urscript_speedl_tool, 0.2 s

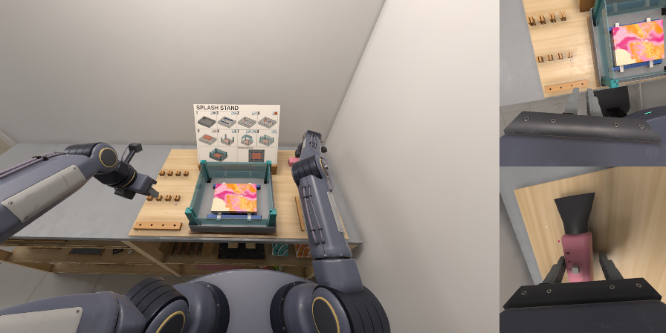R 291 696 680, 1 97 25, -1 25 -97, 63. L -327 469 314, 7 97 25, 97 0 -26, 14. Base. Head 0 47. Camera 730, 0 73 68, 100 0 0

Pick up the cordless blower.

speedl(in_tool([-0.001, 0.129, -0.012, -0.48, 0.01, 0.01]), a=5) # right
rq_move(110) # right
speedl(in_tool([0.000, 0.000, 0.000, 0.00, 0.00, 0.00]), a=5) # left
rq_move(222) # left
set_base([0.000, 0.000, 0.00])
set_head([0.00, 0.00])
